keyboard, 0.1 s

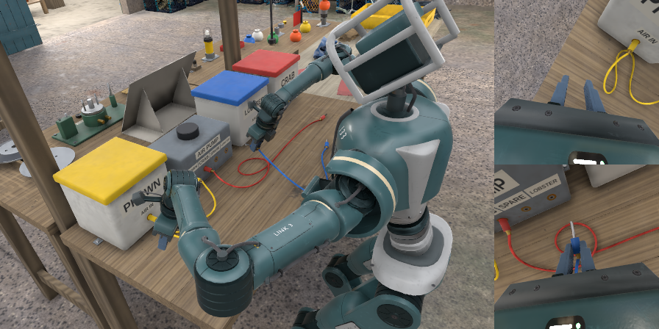R -19 721 1110, -30 91 28, 66 -1 75, 14. L -255 686 647, -36 93 10, 25 -1 97, 30. Base. Camera 816, -4 58 81, 100 7 0

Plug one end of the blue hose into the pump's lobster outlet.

R> a16 f10 w1 q3 x14
